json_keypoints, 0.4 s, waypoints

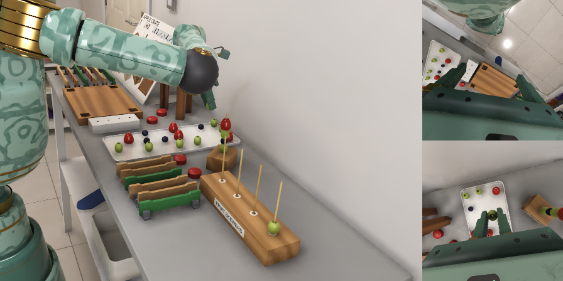R 568 -236 129, 36 -13 -92, -33 -94 0, 21. L 256 138 282, 0 0 -100, 0 100 0, 110. Base. Camera -282 -969 548, 69 58 -43, 67 -74 8
{"right": {"points": [525.0, -220.7, 240.1, 575.0, -217.0, 129.2, 561.5, -255.2, 129.3]}, "left": {"points": [255.8, 138.2, 402.1, 255.6, 203.2, 282.1, 255.6, 73.2, 282.2]}, "base": [0.0, 0.0, 0.000]}

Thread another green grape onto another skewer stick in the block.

{"right": {"points": [478.1, -285.3, 298.2, 527.1, -282.8, 187.1, 514.4, -318.5, 187.1]}, "left": {"points": [255.4, 137.9, 402.2, 255.4, 202.9, 282.2, 255.4, 72.9, 282.2]}, "base": [-0.1, 0.1, 0.000]}
